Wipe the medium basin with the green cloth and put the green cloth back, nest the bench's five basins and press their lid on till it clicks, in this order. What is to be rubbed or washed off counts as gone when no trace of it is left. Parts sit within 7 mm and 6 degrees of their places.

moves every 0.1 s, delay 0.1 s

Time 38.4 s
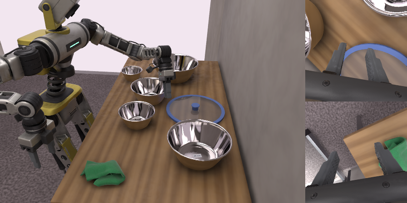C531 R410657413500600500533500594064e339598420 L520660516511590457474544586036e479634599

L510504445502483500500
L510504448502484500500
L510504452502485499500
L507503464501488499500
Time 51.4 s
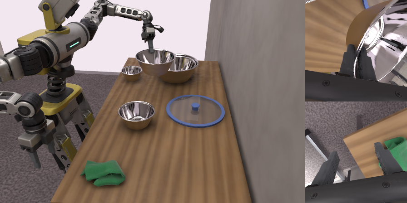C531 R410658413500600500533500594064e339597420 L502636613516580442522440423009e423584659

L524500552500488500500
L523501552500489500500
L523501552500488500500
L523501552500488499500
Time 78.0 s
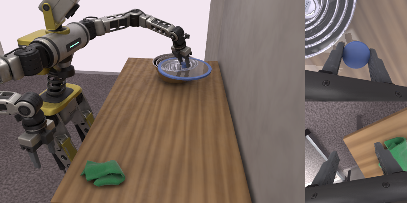C531 R410657413500600500533500594064e339597420 L547652605527593526569500428042e473592634

L489501554500484500500e482499520
L489500554500484500500
L489500552500485500500
L490500549500486500500
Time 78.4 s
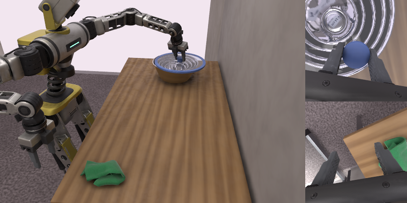C531 R410657413500600500533500594064e339597420 L543653625521593531583500444042e467592640

L491500544500487500500
L494500532501490500500
L496500521501494500500
L498500510500497500500
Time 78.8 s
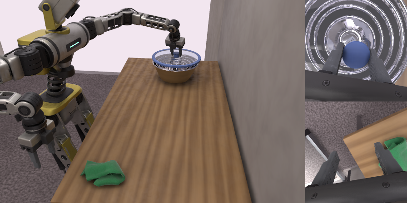C531 R410657413500600500533500594064e339597420 L539653644515593534592500461042e462594645

hold
hold
hold
L500509499
L500517499
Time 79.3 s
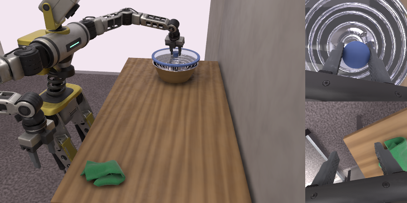C531 R410657413500600500533500594064e339597420 L539653646514593534593500462042e461594645

L500520500
L500517500
L499514499
L500512499
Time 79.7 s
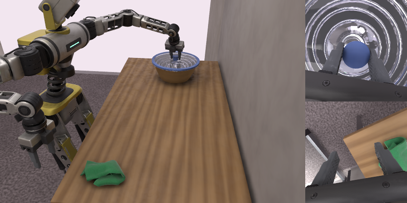C531 R410657413500600500533500594064e339597420 L539662646514593534593500462042e462596644

L500511499
L500515500
L500516500
L500514499
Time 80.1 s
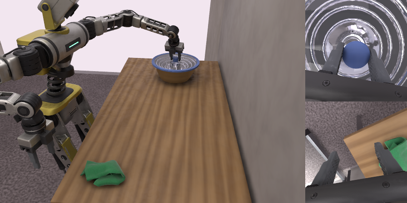C531 R410658412500600500533500594064e339597420 L539662646515592535593500462042e463596644

L500510499499500501500
L500505499
L500501499
L500498499
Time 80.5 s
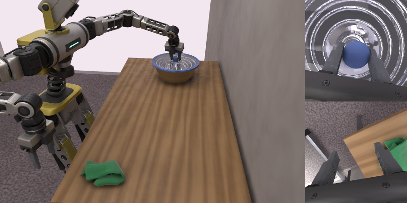C531 R410658413500600500533500594064e339598420 L539662646515592535593500462042e462596644

L500496499
L500494499
hold
hold
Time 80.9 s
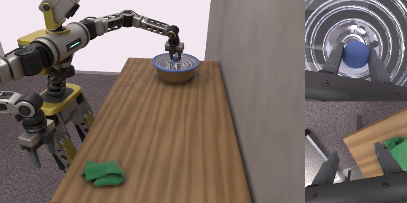C531 R411657413500600500533500594064e339598420 L539662646514593535593500462042e462596644

hold
L500498499
L500501499500500499528
L499501499500500500500
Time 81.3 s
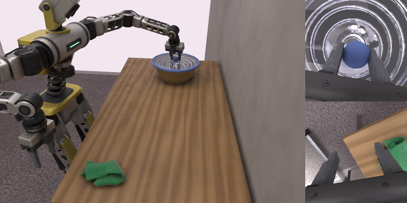C531 R410657413500600500533500594064e339597420 L539662646515593534593499462060e462596644

hold
hold
L499499500
L498489496
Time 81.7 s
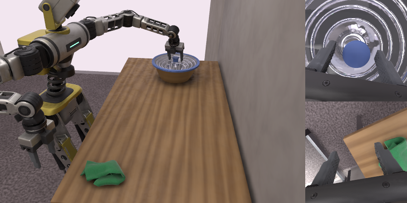C531 R410657413500600500533500594064e339597420 L539662646514593534593500462070e462596644

L496477491
L489469486
L481467484e488490508
L472471483
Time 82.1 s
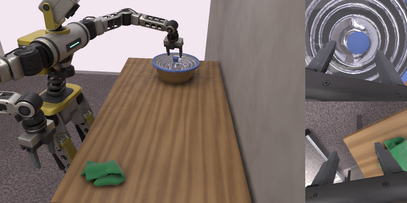C531 R410658413500600500533500594064e339597420 L534650641514593534593500462070e459593647

L465478482
L462484483
L463488484
L471492488
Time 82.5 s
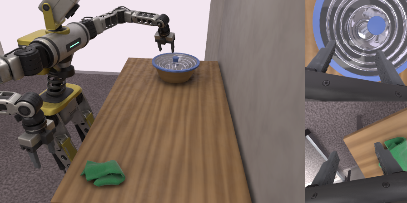C531 R410657413500600500533500594064e339597420 L521643634515593535593499462070e452593651

L480495492
L489497496
L496499498
hold
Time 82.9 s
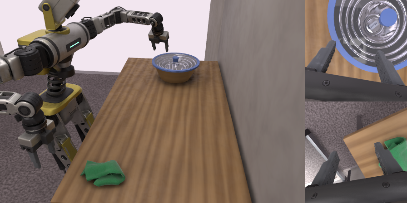C531 R410657413500600500533500594064e339597420 L514641631514593534593500462070e447594654

hold
hold
hold
hold
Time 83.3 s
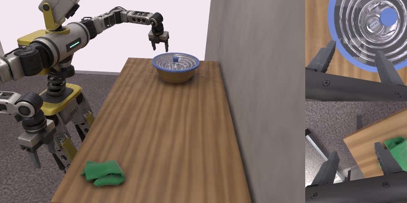C531 R410657413500600500533500594064e339597420 L514641631514593534593500463070e447594654

hold
hold
hold
hold
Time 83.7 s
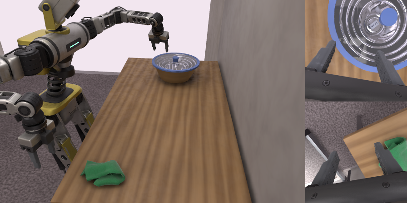C531 R410657413500600500533500594064e339597420 L514641631514593534593500463070e447594654

done
